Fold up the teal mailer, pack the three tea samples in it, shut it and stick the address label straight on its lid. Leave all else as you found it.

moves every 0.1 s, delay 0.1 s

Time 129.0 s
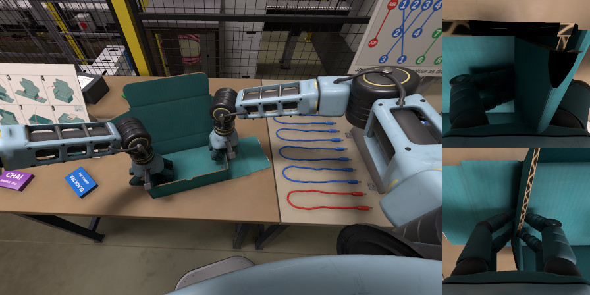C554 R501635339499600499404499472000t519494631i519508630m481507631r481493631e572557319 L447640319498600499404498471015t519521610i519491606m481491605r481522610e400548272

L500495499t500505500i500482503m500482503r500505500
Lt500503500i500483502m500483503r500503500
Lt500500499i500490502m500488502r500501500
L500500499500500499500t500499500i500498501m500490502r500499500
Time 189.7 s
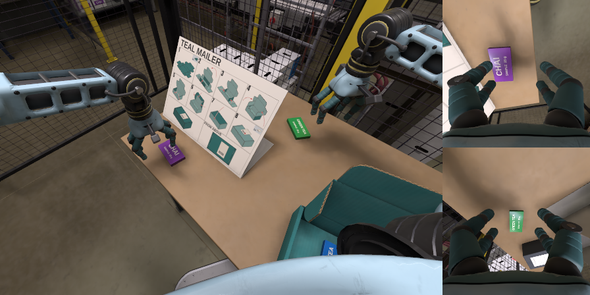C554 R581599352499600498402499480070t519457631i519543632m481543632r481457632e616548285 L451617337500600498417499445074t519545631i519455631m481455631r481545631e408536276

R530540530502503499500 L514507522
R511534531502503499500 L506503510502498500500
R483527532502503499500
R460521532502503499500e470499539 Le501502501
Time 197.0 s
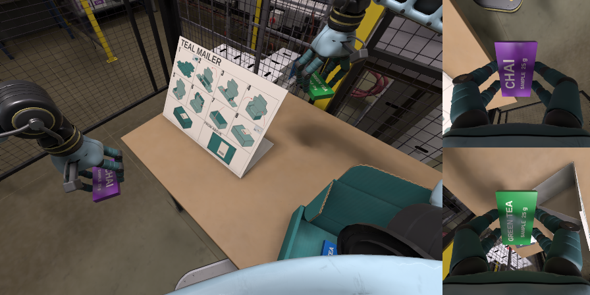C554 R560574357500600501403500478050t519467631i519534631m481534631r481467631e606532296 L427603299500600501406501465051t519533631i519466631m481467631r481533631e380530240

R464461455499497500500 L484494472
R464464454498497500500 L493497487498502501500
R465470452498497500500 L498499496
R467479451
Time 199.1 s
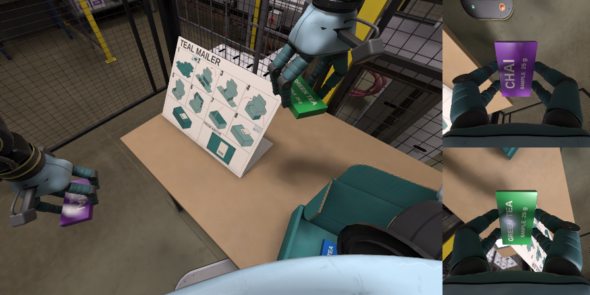C554 R535555322500600500404500471050t519467631i519534631m481534631r481467631e603522295 L421600288500600500404500471051t519533631i519466631m481467631r481533631e376535226

B491508461
B489510451
B487511443
B485512435
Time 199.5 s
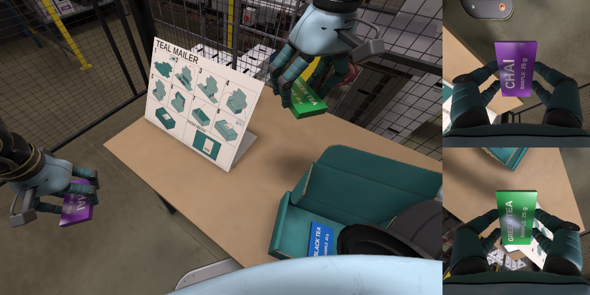C554 R535555322500600500404500471050t519467631i519534631m481534631r481467631e602522297 L421600288500600500404500471051t519533631i519466631m481467631r481533631e376535224

B483514429
B482515424
B482516422
B482516421
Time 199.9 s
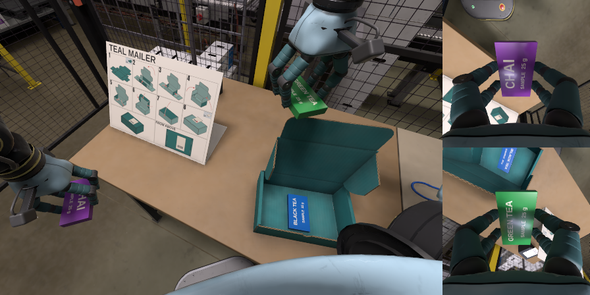C554 R535555322500600500404500471050t519467631i519534631m481534631r481467631e601522298 L420600288500600500404500471051t519533631i519466631m481467631r481533631e376535224

B483516421
B483515424
B484514428
B485513435
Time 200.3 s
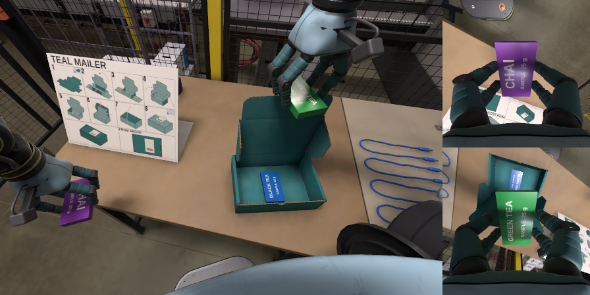C554 R535555322500600500404500471050t519467631i519534631m481534631r481467631e601522298 L421600288500600500404500471051t519533631i519466631m481467631r481533631e376535224

B487512442
B488510451
B491508460
B493505471
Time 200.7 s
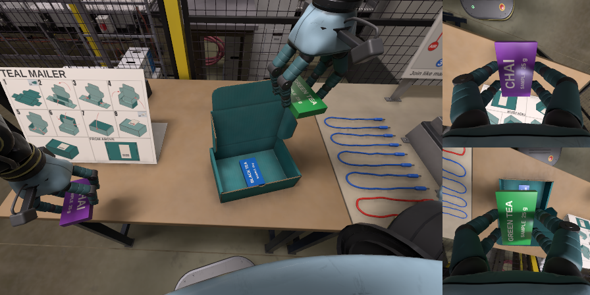C554 R535555322500600500404500471050t519467631i519534631m481534631r481467631e602522297 L421600288500600500404500471051t519533631i519466631m481467631r481533631e376535226

B496503483
B498499494
B497490500
B494477501
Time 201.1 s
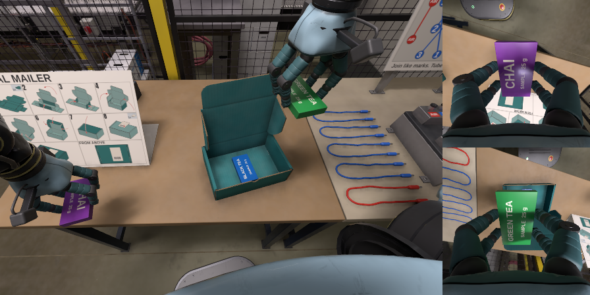C554 R535555322500600500404500471050t519467631i519534631m481534631r481467631e603522294 L421600288500600500404500471051t519533631i519466631m481467631r481533631e376535227

B491464500
B488453500
B485445500
B484442500
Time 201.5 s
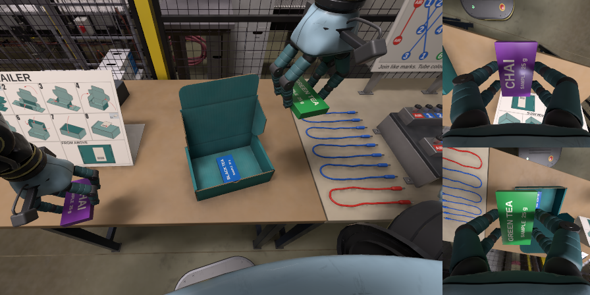C554 R536555322500600500404500471050t519467631i519534631m481534631r481467631e601523294 L421600288500600500404500471051t519533631i519466631m481467631r481533631e374535227

B485445500
B487451500
B490460500
B493473500
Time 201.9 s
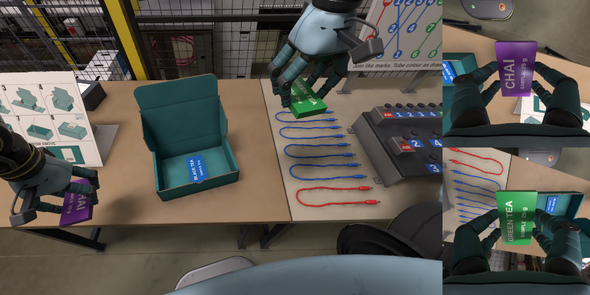C554 R535555322500600500404500471050t519467631i519534631m481534631r481467631e599522294 L420600288500600500404499471051t519533631i519466631m481467631r481533631e373535227

B496487500
hold
hold
hold
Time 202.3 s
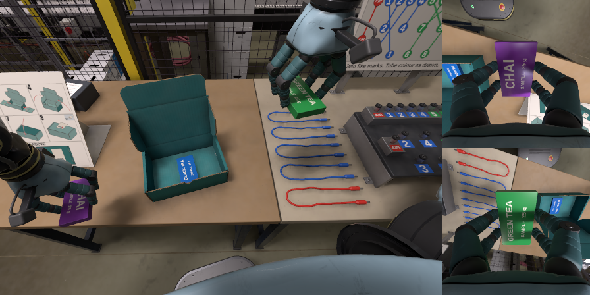C554 R535555322500600500404500471050t519467631i519534631m481534631r481467631e602522295 L420600288500600500404500471051t519533631i519466631m481467631r481533631e375535226

hold
hold
hold
hold
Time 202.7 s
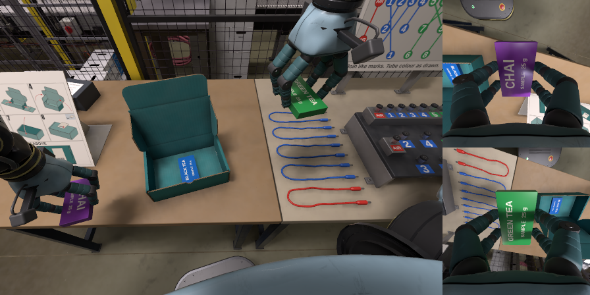C554 R535555322500600500404500471050t519467631i519534631m481534631r481467631e603522294 L420600288500600500404500471051t519533631i519466631m481467631r481533631e376535226

hold
L515501502
L532501506
L548502510
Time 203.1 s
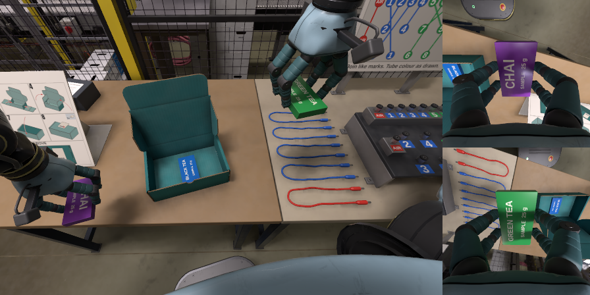C554 R535555322500600500404500471050t519467631i519534631m481534631r481467631e603522294 L423601289500600500404500471051t519533631i519466631m481467631r481533631e377534228

L555503512
L559503513e528479554
L560503513e533482553
L560503512e537486551
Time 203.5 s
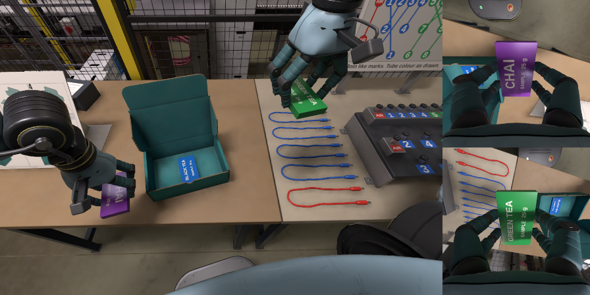C554 R535555322500600500404500471050t519467631i519534631m481534631r481467631e603522294 L441602293499600499404499471051t519533631i519466631m481467631r481533631e383527244

L559503512e545478545
L553502510e551467535
L542502509e550464523
L526501505e534475512
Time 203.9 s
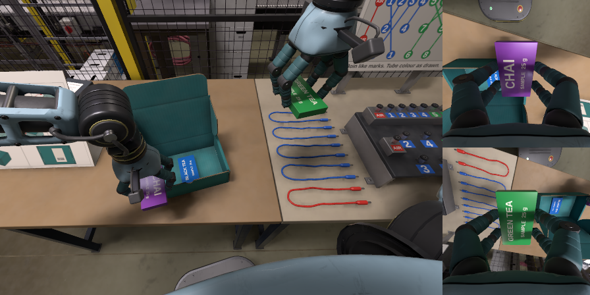C554 R535555322500600500404500471050t519467631i519534631m481534631r481467631e603522294 L461603297499600499404499471051t519533631i519466631m481467631r481533631e398519261

hold
hold
hold
L499499499501500499500
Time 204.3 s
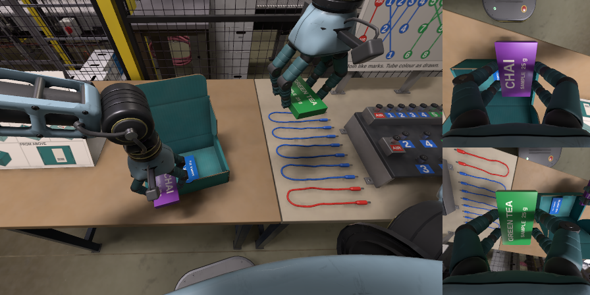C554 R535555322500600500404500471050t519467631i519534631m481534631r481467631e603522294 L465603299499600500404499471051t519533631i519466631m481467631r481533631e407513265

hold
hold
L509507518
L516515537500499500500
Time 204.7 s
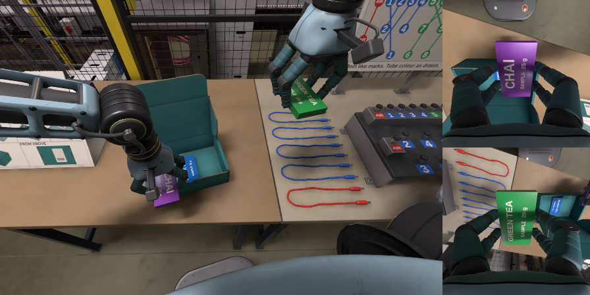C554 R535555322500600500404500471050t519467631i519534631m481534631r481467631e603522294 L466603299500600500404500471051t519533631i519466631m481467631r481533631e407513264

L517519548
L513518548
L509518545
L506519540
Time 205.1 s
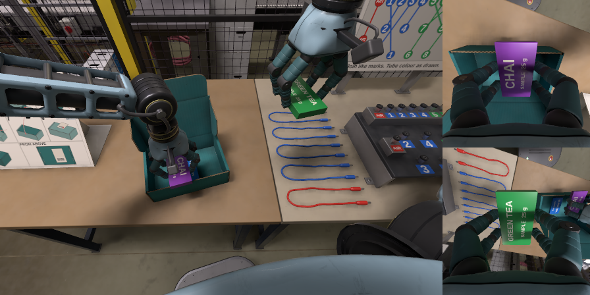C554 R535556322500600500404500471050t519467631i519534631m481534631r481467631e603522294 L471609315500600499405500470051t519533631i519466631m481467631r481533631e414519273

L502526532
L499534523
L498542513
L499545505
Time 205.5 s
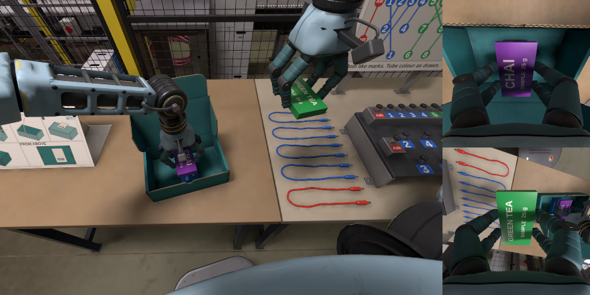C554 R535555322500600500404500471050t519467631i519534631m481534631r481467631e603522294 L472619326500600499405500470051t519533631i519466631m481467631r481533631e420528280

L499538500
L499527498t500495500i500509499m500509499r500491499
L499514498t500498500i500503500m500503500r500497500
Lt500501500i500499500m500499500r500501500
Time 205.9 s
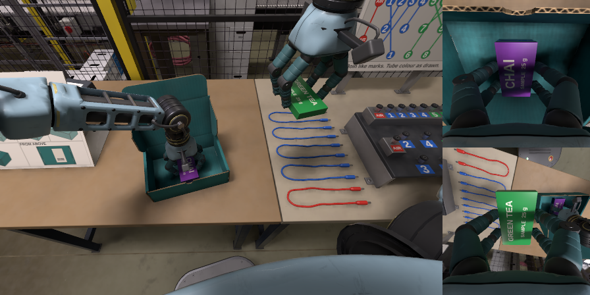C554 R535555322500600500404500471050t519467631i519534631m481534631r481467631e603522294 L472632327500600500404500470051t519533631i519466631m481466631r481534631e423536283

Lt500503500i500497500m500497500r500503500
Lt500505500i500495500m500495500r500505500
Lt500509500i500491500m500491500r500509500
Lt500507500i500493500m500493500r500507500
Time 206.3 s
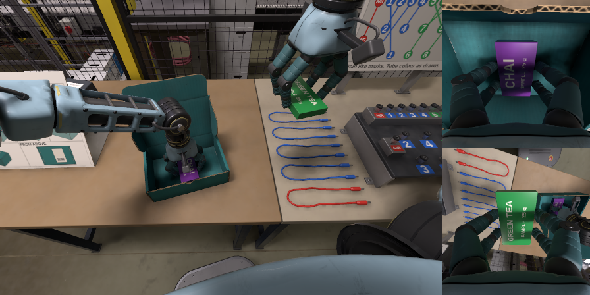C554 R535555322500600500404500471050t519467631i519534631m481534631r481467631e603522294 L472632327500600500404500470059t519537631i519462631m481463631r481537631e423536283

Li500496500
hold
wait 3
R485512498 L499480498
R471525497 L500460496
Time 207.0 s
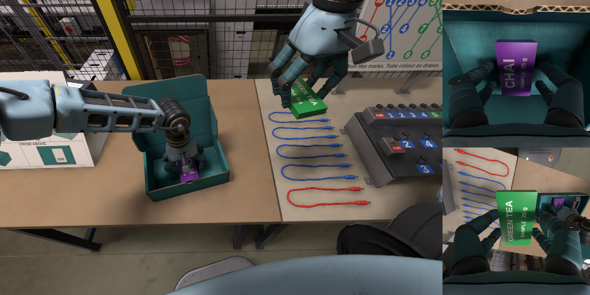C554 R535555322500600500404500471050t519467631i519534631m481534631r481467631e603522294 L472632327500600500404500470070t519543631i519457631m481457631r481543631e423536283

R456538497 L502448488
R449545496 L506450477
R445548496 L510458464
R445549496 L509468457t500502500i500498500m500498500r500502500
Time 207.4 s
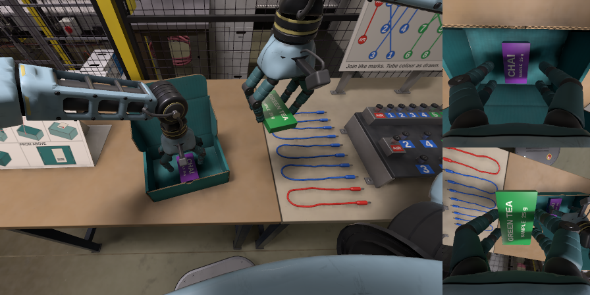C554 R523567322501600500404501471050t519467631i519534631m481534631r481467631e595520300 L472618323500600501405500470070t519543631i519457631m481457631r481543631e420527279

R445550496e451498527 L494479460
R444550496501499502500 L474487467
R443550496 L455492471
R443550496 L444493472
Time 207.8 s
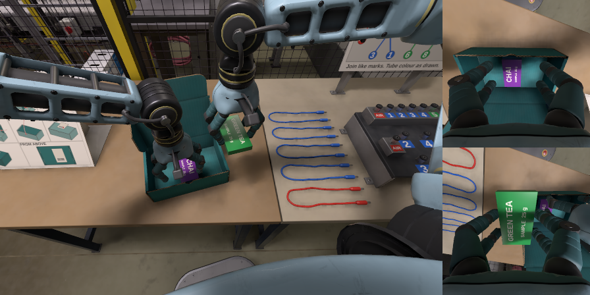C554 R504584321501600500404501471050t519467631i519534631m481534631r481467631e578520310 L471609311500600501404500470073t519545631i519456631m481455631r481544631e414518273

R444550495 L440493470
R446548496 L439493469
R453542504 L440493469
R461536512 L440493469e453517444
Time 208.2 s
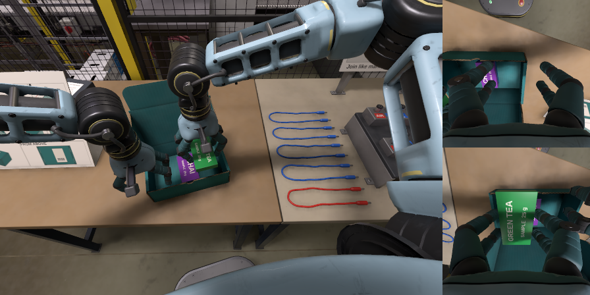C554 R485602320501600500404501471050t519467631i519534631m481534631r481467631e558525316 L452607301501600501405501470073t519545631i519455631m481455631r481545631e398516258

R472533518500499501500 L441493470e452534439
R480535520 L442494470e456546436
R488539515 L449495473e466549441
R495541509 L458496478e478543452
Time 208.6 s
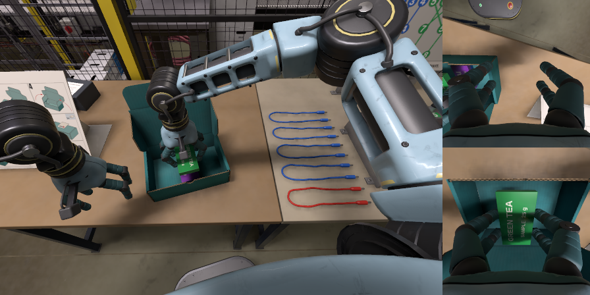C554 R474614325501600499405501470050t519467631i519534631m481534631r481467631e545533318 L431604291501600501404502471074t519545631i519455631m481455631r481545631e381526236

R500536504 L474498486e490527473
R501526501t500506499i500489498m500490498r500509499 L488499493499499502500
R502515500t500502500i500496500m500497500r500503500
R501506500t500499500i500501500m500501500r500499500
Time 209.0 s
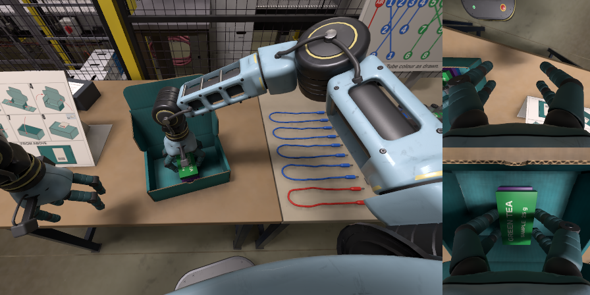C554 R472627327501600499405501470050t519467631i519534631m481534631r481467631e542540319 L421603285501600501405501470074t519545631i519455631m481455631r481545631e376538223

Rt500497500i500503500m500503500r500497500
Rt500495500i500505500m500505500r500495500
Rt500490500i500509500m500509500r500491500
Rt500492500i500507500m500507500
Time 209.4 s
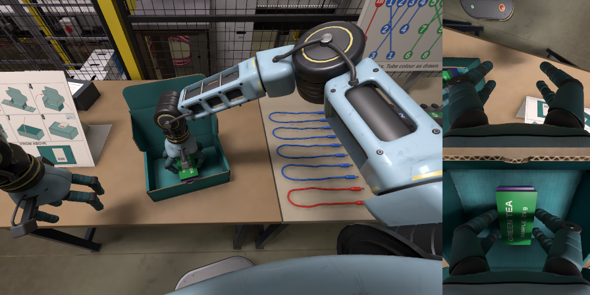C554 R472629327500600500405500470056t519464631i519537631m481537631r481464631e541541319 L420603285500600500405500470074t519545631i519455631m481455631r481545631e376538223

Rt500496500i500504500r500495500
hold
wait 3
R503500499 L502499500
hold
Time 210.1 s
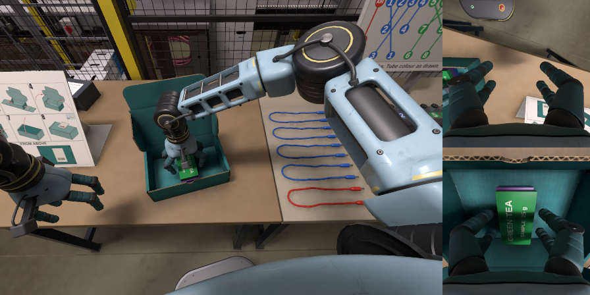C554 R472629327500600500405500470070t519457631i519543631m481543631r481457631e541541319 L420603285500600500405500470074t519545631i519455631m481455631r481545631e376538223

R503500500
hold
hold
hold
R501482498 L501492511503510500500
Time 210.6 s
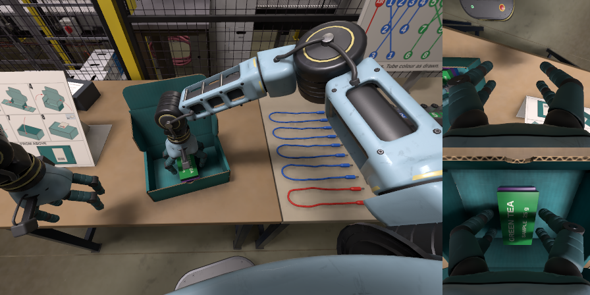C554 R473629327500600500405500470070t519457631i519543631m481543631r481457631e541541319 L420603285500600500405500470074t519545631i519455631m481455631r481545631e376537224

R502465494501501501500 L501484523506520501500
R505456485 L502477534510530501500
R509458475 L502473540512535502500
R512465465 L502472543513538502500
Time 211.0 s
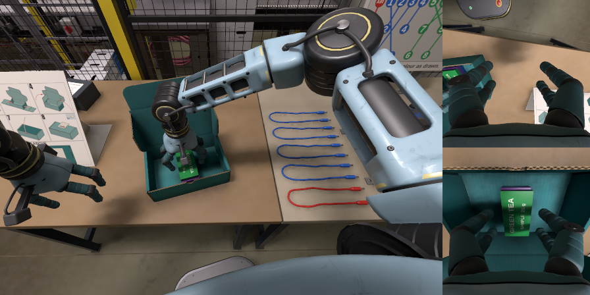C554 R473620326499600501404500470070t519457631i519543631m481543631r481457631e544536319 L420599292500600506401501489074t519545631i519455631m481455631r481545631e376535226

R515474462500498500500t500498500i500502500m500502500r500498500 L501471544513539502500
R522484472501490503500 L501471544514539501500
R531491487503480507500 L500471544514539501500e505492513
R541495498505470511500 L501471544514539502500e506492515
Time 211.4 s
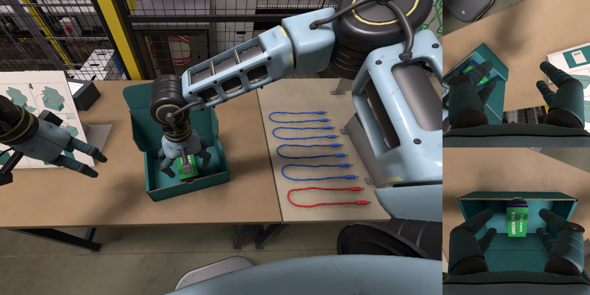C554 R478610315498600502406499467072t519456631i519544631m481544631r481456631e551528318 L420589307505598519406498535074t519545631i519455631m481455631r481545631e378532232

R548496503507465513500e573502491 L501471545514539502500e507493517
R550496504508462515500e580508483 L501471545514539502500
R550497503508461515500 L500471545514537501500
R547498505509461515500 L502475545512528501500
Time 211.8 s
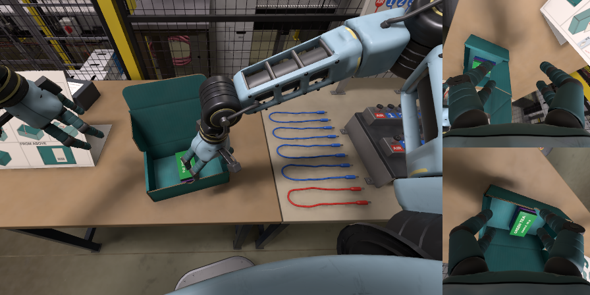C554 R492608315481598506426489433073t519455631i519545631m481545631r481455631e575528315 L420579323515594530433488573074t519545631i519455631m481455631r481545631e380530237

R543500509509461515500 L505481546509518501500
R536504518509461515500 L509483550507511501500
R528508526509461515500 L513483554507509501500
R520511535509461515500 L523486549506507501500
